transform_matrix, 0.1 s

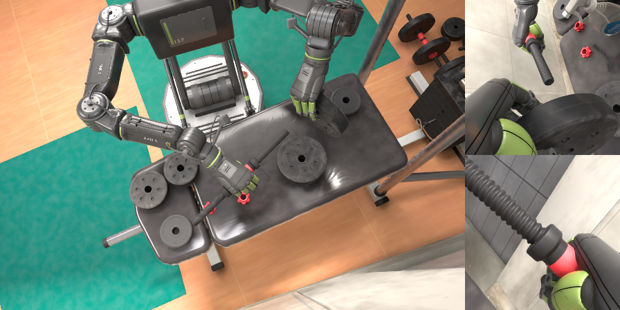R 644 64 226, 25 33 -91, 77 51 39, 0, tips 12 58 113, 20 39 68, 5 38 68, -8 32 66, -18 31 64. L 515 270 372, 26 33 -91, -49 86 17, 30, tips 16 -22 124, 21 -67 125, 4 -67 126, -13 -64 122, -28 -83 110. Base. Camera 901 38 1268, -33 -1 -95, 26 96 -10
right matrix: -0.589 0.769 0.247 0.644 0.798 0.506 0.328 0.064 0.128 0.390 -0.912 0.226; gripper: 0.000; thumb: 0.012 0.058 0.113; index: 0.020 0.039 0.068; middle: 0.005 0.038 0.068; ring: -0.008 0.032 0.066; little: -0.018 0.031 0.064
left matrix: -0.834 -0.486 0.262 0.515 -0.396 0.857 0.329 0.270 -0.385 0.170 -0.907 0.372; gripper: 0.030; thumb: 0.016 -0.022 0.124; index: 0.021 -0.067 0.125; middle: 0.004 -0.067 0.126; ring: -0.013 -0.064 0.122; little: -0.028 -0.083 0.110
base: 0.000 0.000 0.000

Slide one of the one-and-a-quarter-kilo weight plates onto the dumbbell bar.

right matrix: -0.589 0.770 0.246 0.644 0.798 0.507 0.326 0.064 0.126 0.388 -0.913 0.228; thumb: 0.014 0.084 0.095; index: 0.019 0.040 0.062; middle: 0.007 0.039 0.062; ring: -0.009 0.033 0.062; little: -0.015 0.032 0.058
left matrix: -0.833 -0.487 0.262 0.494 -0.397 0.857 0.329 0.256 -0.384 0.170 -0.907 0.378; gripper: 0.015; thumb: 0.015 -0.065 0.105; index: 0.021 -0.043 0.116; middle: 0.005 -0.052 0.120; ring: -0.012 -0.055 0.118
